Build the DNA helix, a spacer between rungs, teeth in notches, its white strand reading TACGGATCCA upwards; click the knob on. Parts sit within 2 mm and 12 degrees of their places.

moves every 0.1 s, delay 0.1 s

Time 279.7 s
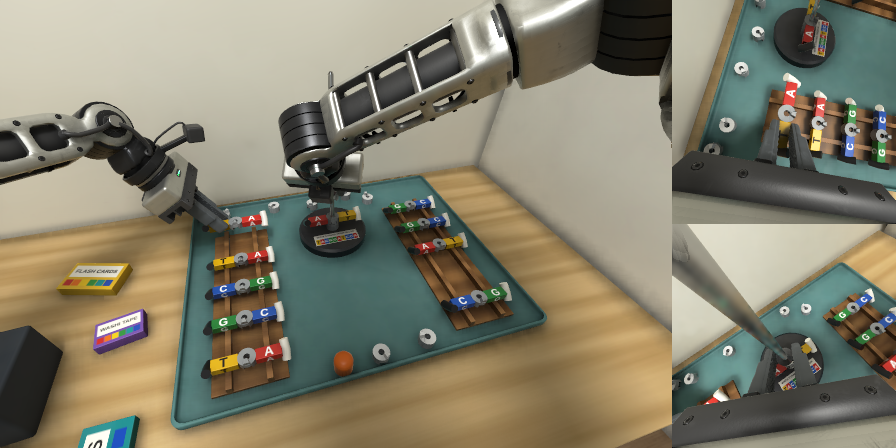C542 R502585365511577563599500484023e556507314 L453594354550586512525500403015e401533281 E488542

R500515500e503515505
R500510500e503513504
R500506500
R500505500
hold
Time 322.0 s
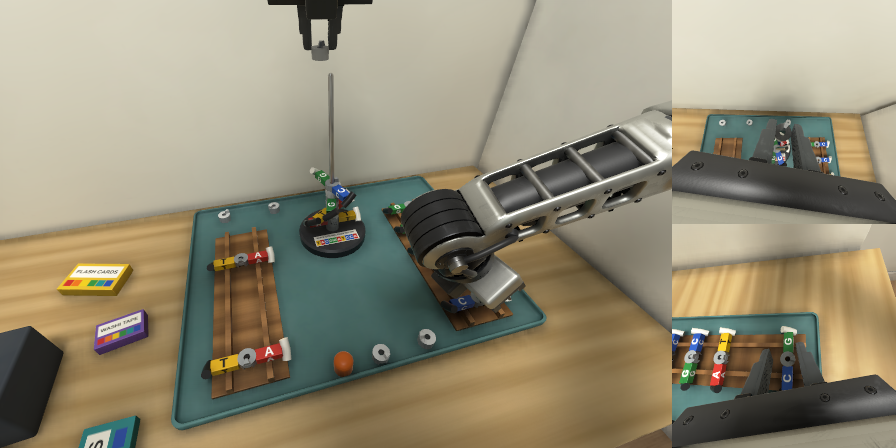C542 R559594321557576530546500411034e594524308 L498525369496576564600500507022e451489281 E488542

L495502501499501500500
L488505502499503500500e488499499
L478513503500507500500e473498498
L469519504500511500500
L464527504500513499500
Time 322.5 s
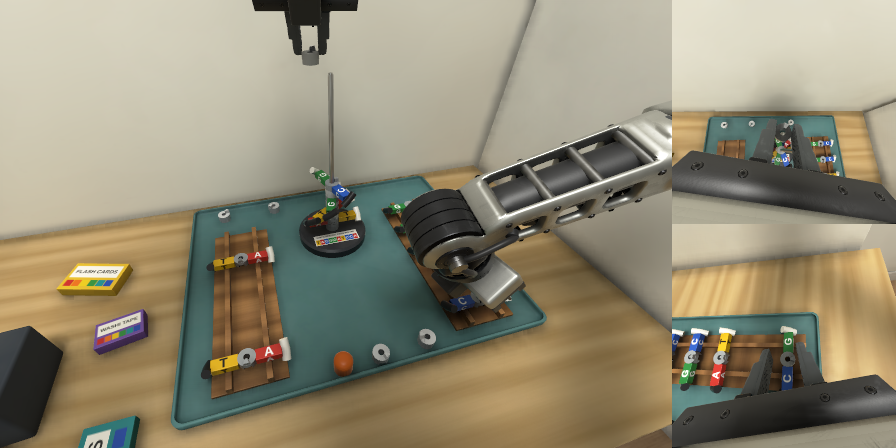C542 R559594321557576530546500411034e594524308 L493528370499577564600500502022e445489281 E488542

L462532504500514499500
L463535504500514500500
L463535504500514500500
L465536504500515500500
L465537504500515500500
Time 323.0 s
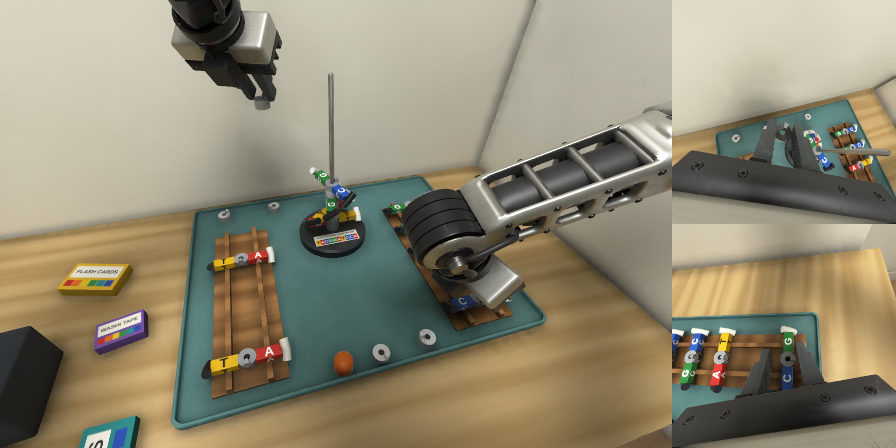C542 R559594321557576530546500411034e594524308 L473545373516577562597500476022e421497281 E488542

L466538503500514500500
L466539503500514500500
L467539503500514500500
L468540503500515500500
L469541502500515501500
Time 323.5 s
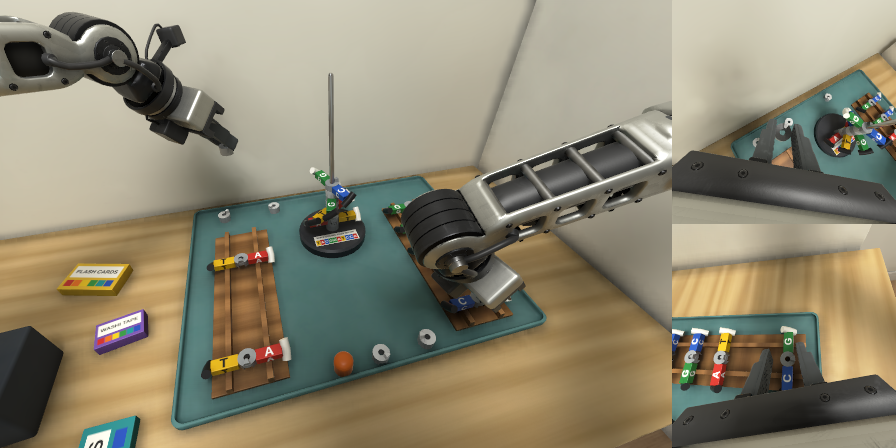C542 R559594321557576530546500411034e594524308 L454566374532577556587499451022e404516280 E488542

L470542502500515501500
L471542502501514500500
L474542502501514500500
L480539501500512500500
L486533500500509501500
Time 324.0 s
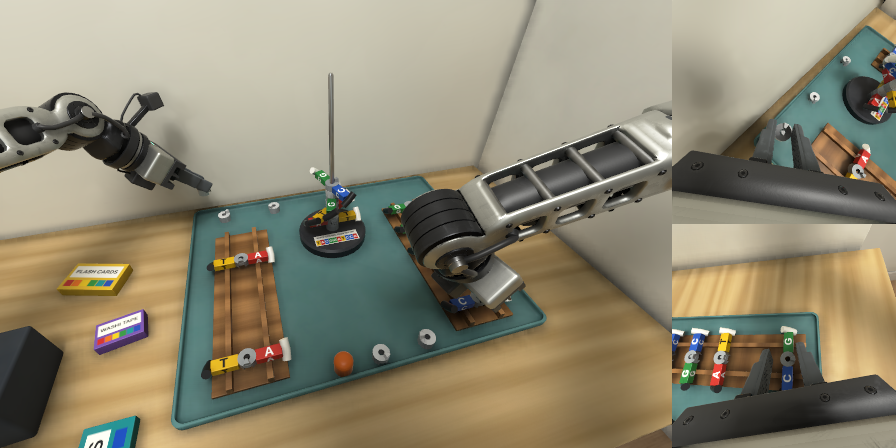C542 R559594321557576530546500411034e594524308 L438589376546576545571499430022e401537280 E488542

L492523500501505501500
L496515500
L499510501500501500500
L500508501
L500508500
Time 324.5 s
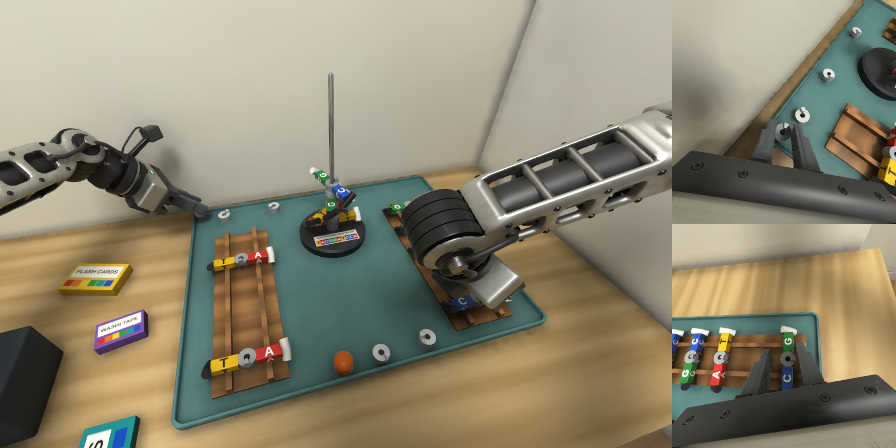C542 R559594321557576530546500411034e594524308 L434601376550576541564500423022e405545282 E488542

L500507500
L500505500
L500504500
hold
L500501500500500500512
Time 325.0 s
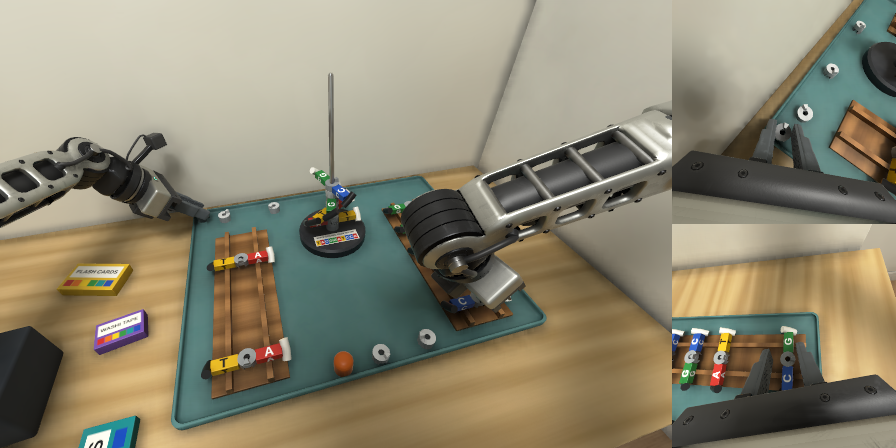C542 R559594321557576530546500411034e594524308 L434604376550576541564500423022e406547283 E488542

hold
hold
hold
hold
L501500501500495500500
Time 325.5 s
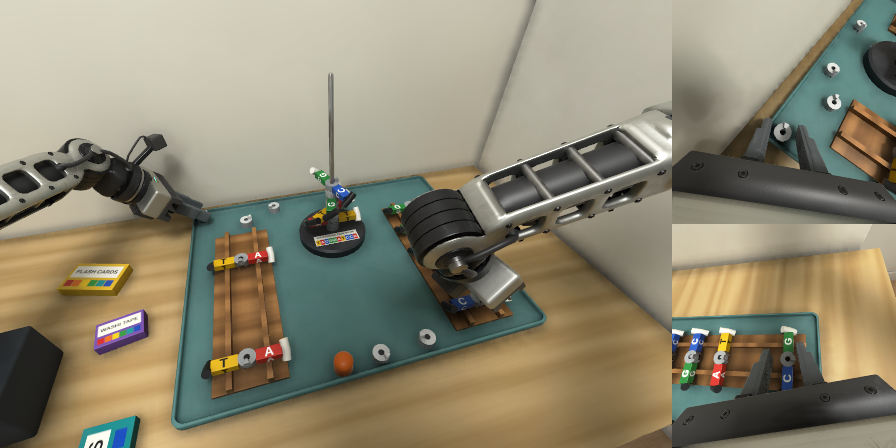C542 R559594321557576530546500411034e594524308 L434604376550576541564500423034e406547283 E488542

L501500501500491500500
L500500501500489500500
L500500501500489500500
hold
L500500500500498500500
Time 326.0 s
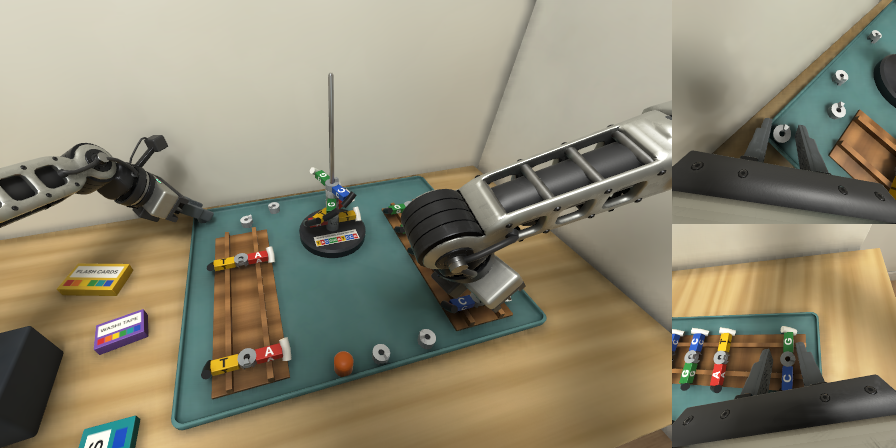C542 R559594321557576530546500411034e594524308 L434604376543576548575500434034e402545280 E488542

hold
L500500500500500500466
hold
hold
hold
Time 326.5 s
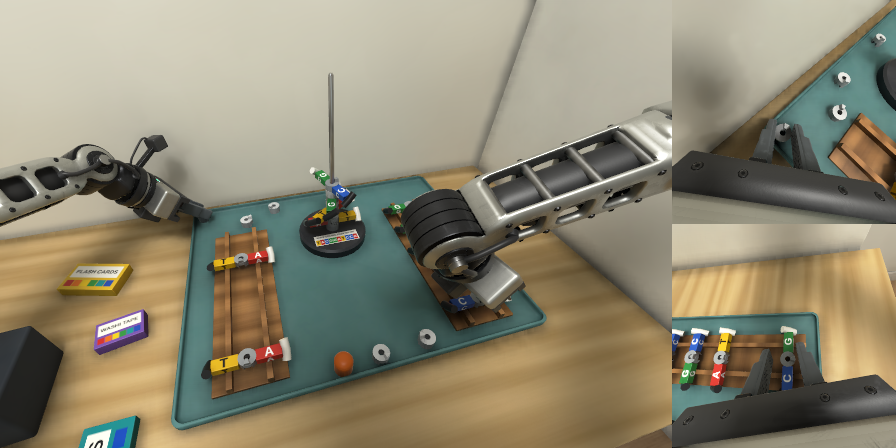C542 R559594321557576530546500411034e594524308 L434604376542576549576500435022e402545280 E488542

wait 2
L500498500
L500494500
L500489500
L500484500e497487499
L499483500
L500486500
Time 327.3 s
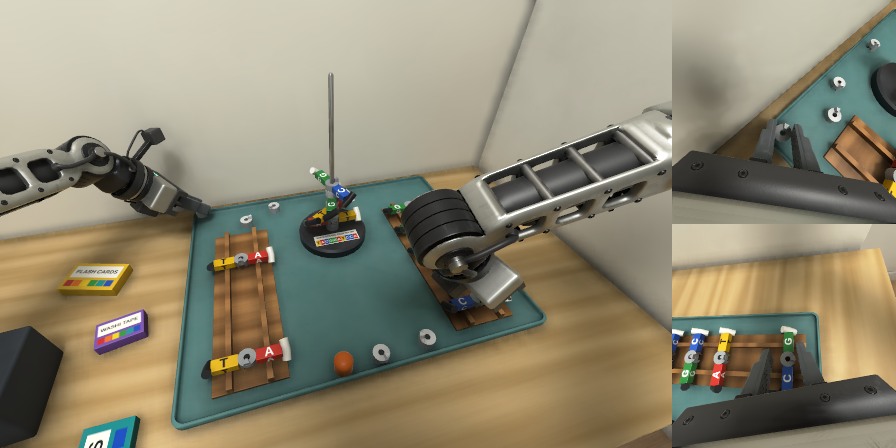C542 R559594321557576530546500411034e594524308 L434600376542576549576500435022e401541280 E488542

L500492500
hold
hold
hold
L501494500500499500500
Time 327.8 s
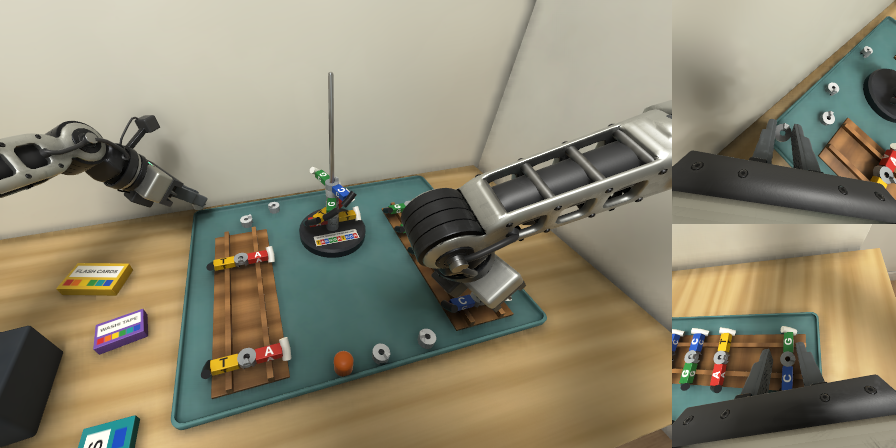C542 R559593321557576530546500411034e594524308 L434596376542577549576500435022e400539280 E488542

L503487500500498500500
L509476499500495500500
L515467497500493500500
L521460495500492501500
L526458495500492500500
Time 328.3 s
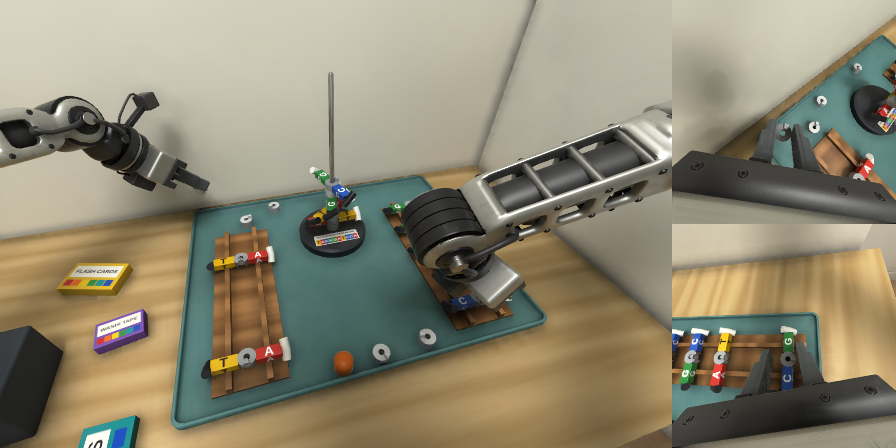C542 R559593321557576530546500411034e594524308 L439584375538576552581500442022e399532279 E488542

L529458495499491500500
L531459494499491500500
L532460494500491500500
L532461494500491500500e519464501
L533462495500491500500e523465501
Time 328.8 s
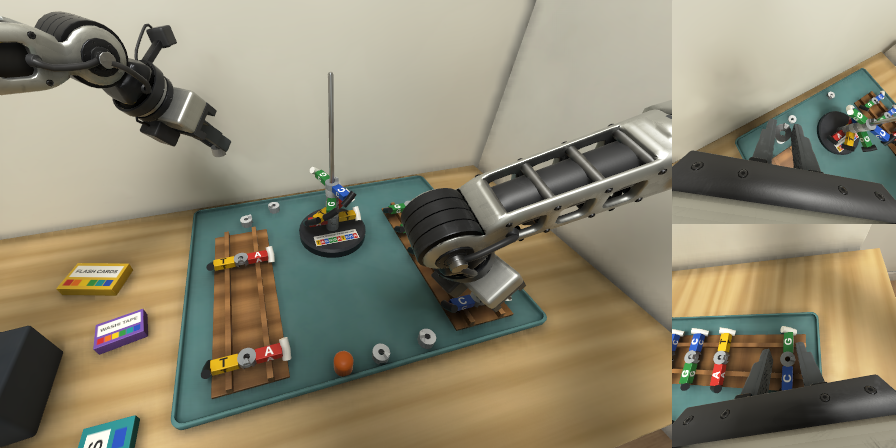C542 R559593321557576530546500411034e594524308 L455562372528577558590500456022e403513278 E488542

L534462495500491500500
L535463495499490500500
L536463495500491499500
L537465496500491499500
L538466497500491500500
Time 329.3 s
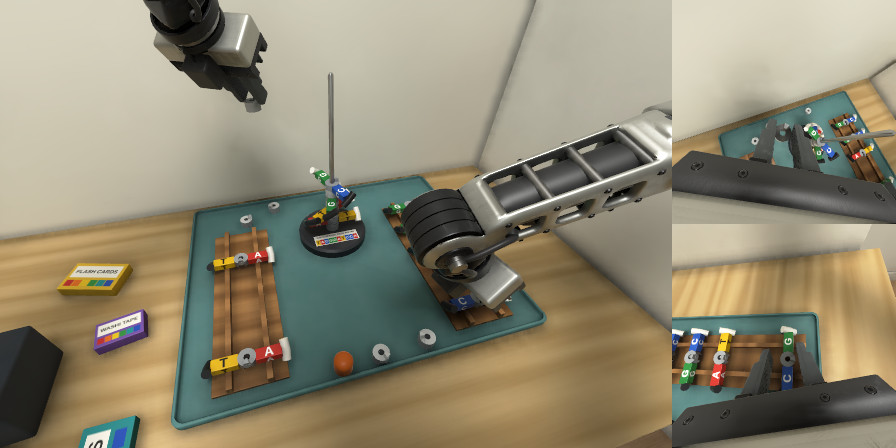C542 R559594321557576530546500411034e594524308 L474541370518577562596500472022e418496279 E488542

L540468498500491500500
L540471499500491500500
L536478501500493500500
L531485503501495500500
L521492504501497500500
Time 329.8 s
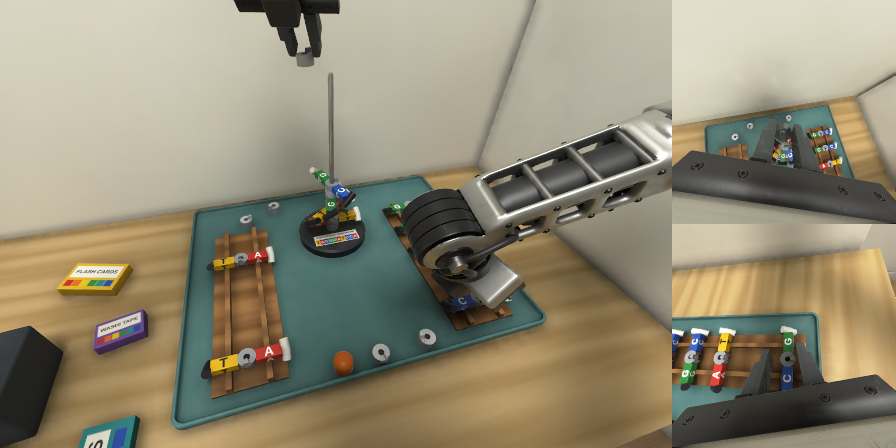C542 R559594321557576530546500411034e594524308 L494527369508577563599500487022e439489281 E488542

L513498503
L506501502
L502500501500500500500
hold
hold
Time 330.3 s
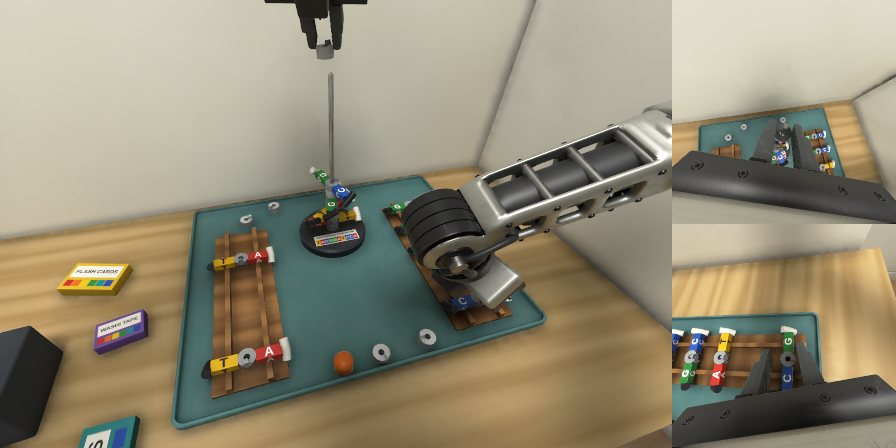C542 R559594321557576530546500411034e594524308 L499525370507577564599500489022e447490282 E488542

R500508500 L502501494
R501516500500501500500 L505502488
R501516499 L505503488
R500513500 L503505491
R499509500 L501506496
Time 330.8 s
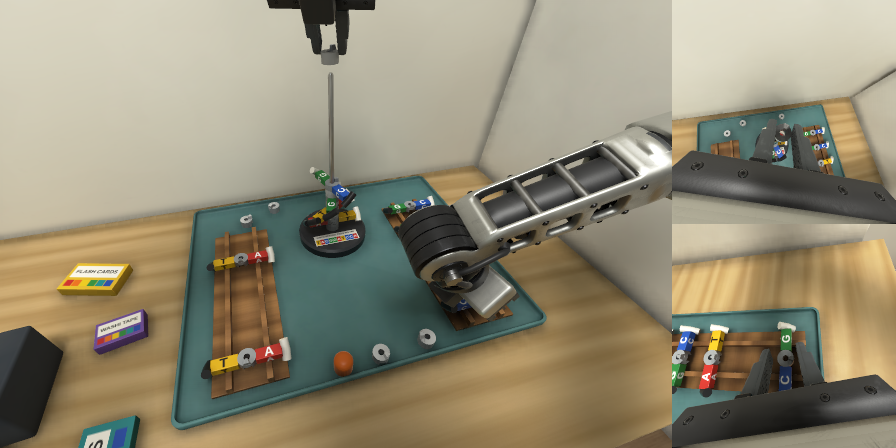C542 R559599321558576529545500411034e593527309 L501526366507577564599500489022e446488280 E488542

R500506500 L500505499
L500506500e501499499
R500501500500500501466 L500509500
L500513500
R500500500500500500500 L500517501
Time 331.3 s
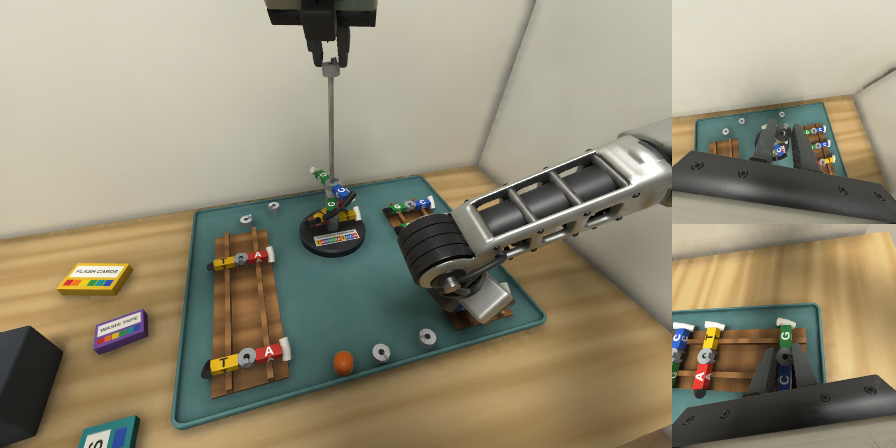C542 R559601321557577529545500411023e593529309 L501530365507577564599500489022e446487280 E488542

L500523500
R500499500 L500528500
R500496500e499494500 L500531500
R500491500 L500531500
R500486500 L500530500
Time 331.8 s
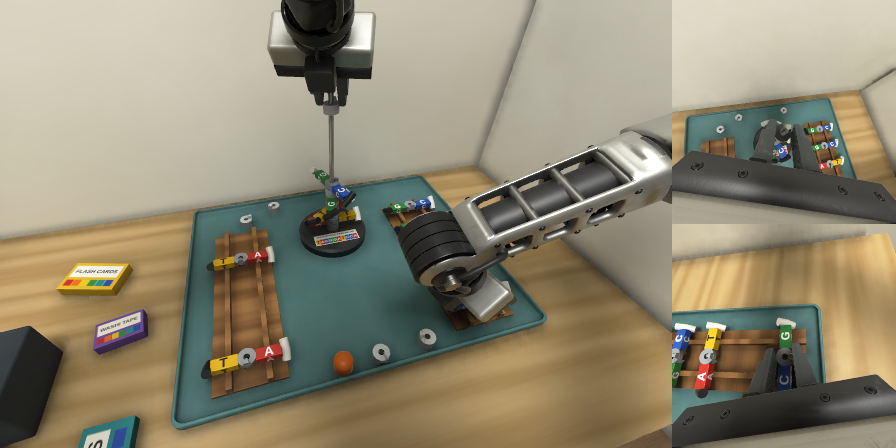C542 R559600321557577529545500411023e593528309 L501544365507577564599500489022e445490282 E488542

R500482500 L500530500
R500485500 L500531500
R500489500 L500531500
R500495500 L500531500
R500498500 L500529500
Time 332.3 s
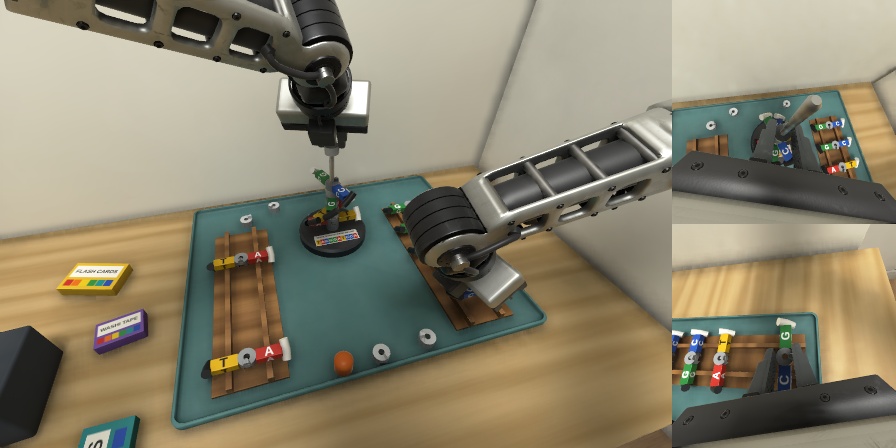C542 R559593321557577529545500411023e595524307 L501561365507577564599500489022e446495285 E488542

L500525500
L500520500e498512507
L500514500
L500509500
L500506499
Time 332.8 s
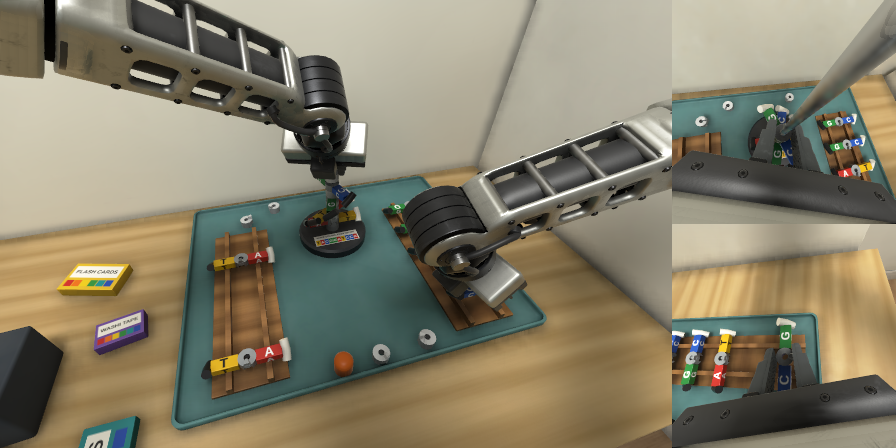C542 R559593321557577529545500411023e595524307 L501573365507577564599500489022e447501289 E488542

L500505500
hold
hold
R500494501 L500501500500500500512
R500486501 L500501499
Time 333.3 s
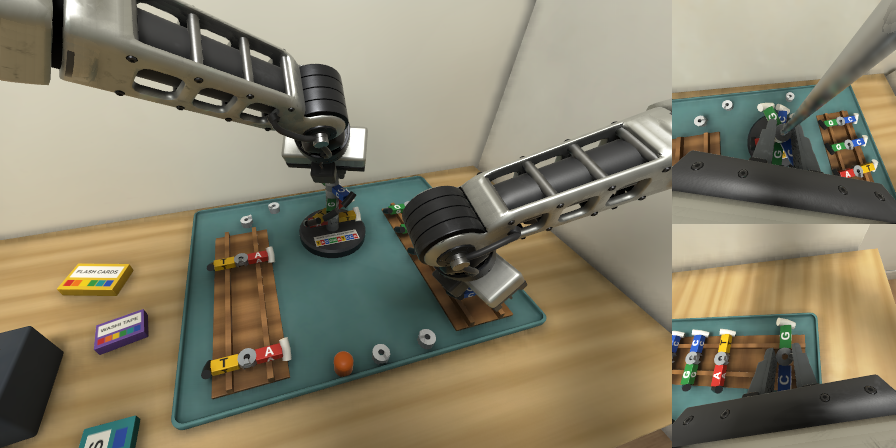C542 R559593321557577529545500411023e595524308 L501574365507576564599500489022e447501289 E488542

R498473501 L500498495
R496462502e499470493 L499493489
R494453504e494454489 L496490485500502500500
R492450506e492453486 L492491484500505500500
R490454508500496500500e494462485 L485497490499509500500
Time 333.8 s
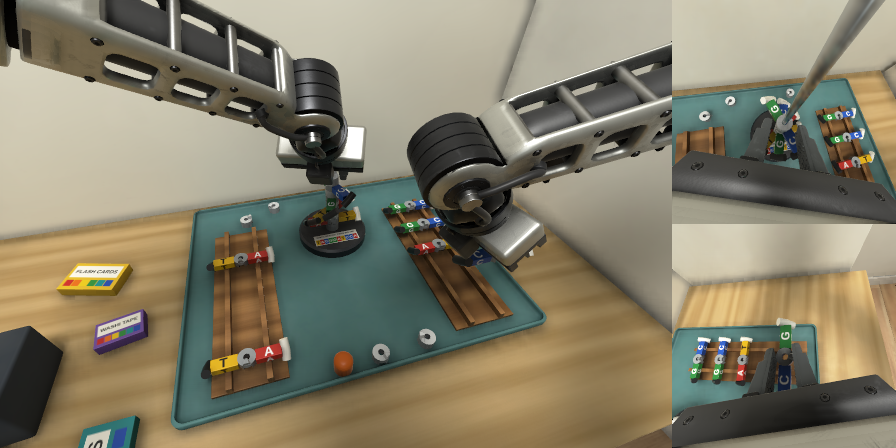C542 R557574323557577529545500411023e594511304 L500571360508576564599500487034e445498287 E488542

R489461509500490500500e496468485 L479504498499513500500
R490471509500485499500e500475485 L473511504500516500500
R492479508500482499500e506486487 L470515507500518499500
R493483507500481500500e511495488 L470516509500519499500
R492484507500481500500 L470516511500519500500
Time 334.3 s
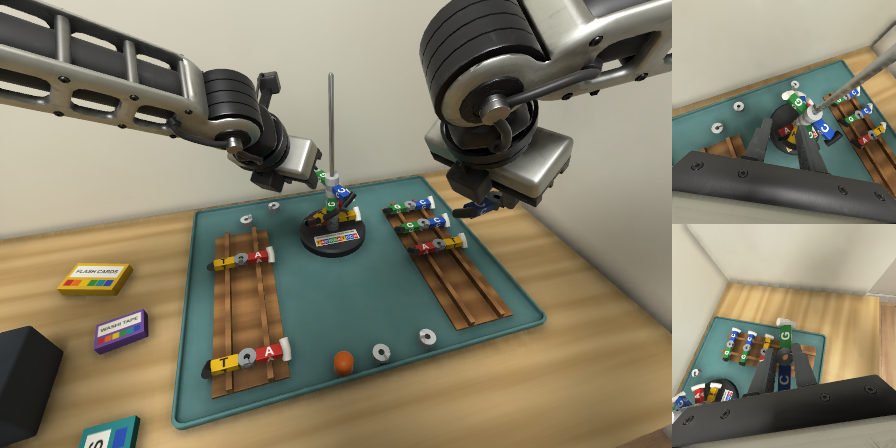C542 R552557327549577542565500424023e594496296 L487575361526577559592499460034e427500285 E488542

R491484508500481500500 L471517511500519501500
R490484508500481500500 L472518511500520501500
R490484507500481500500 L472519511500520500500
R490485507500481500500 L472520511501520500500
R490485507500481500500 L472520510501520500500
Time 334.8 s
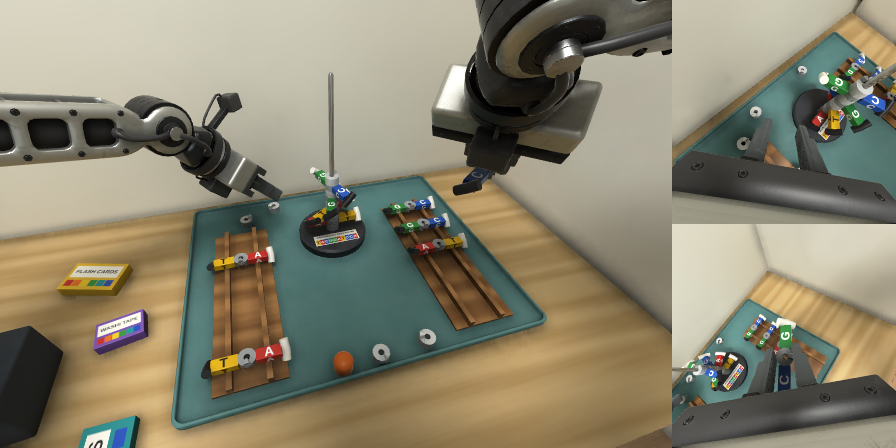C542 R547548331531577556588500452023e600496291 L471585367545577546572499431034e409521284 E488542

R489485508500481500500 L474521510501520501500
R488485508501480500500 L478520508501517501500
R488486507500480500500 L484519506501514500500
R489486507500481501500 L489516504501509500500
R488486508500481501500 L494512502500505500500
